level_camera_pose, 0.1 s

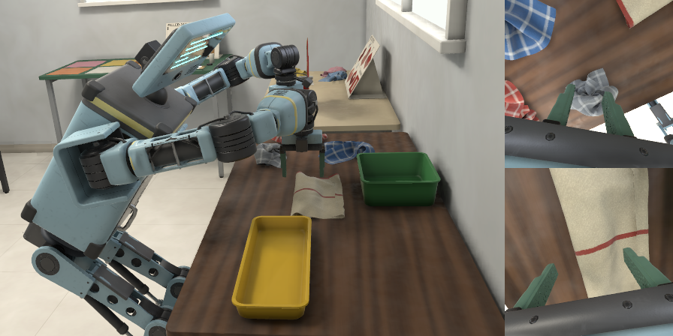R 113 564 1433, 0 100 0, 99 0 -11, 95. L 88 484 1712, 0 100 1, -79 1 -62, 40. Base. Camera 645, -2 35 93, 100 6 0
R528641608500600500599500489095 L522621678500600501421501438040 B500500500

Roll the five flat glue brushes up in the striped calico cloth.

R529646608500600501599500489095
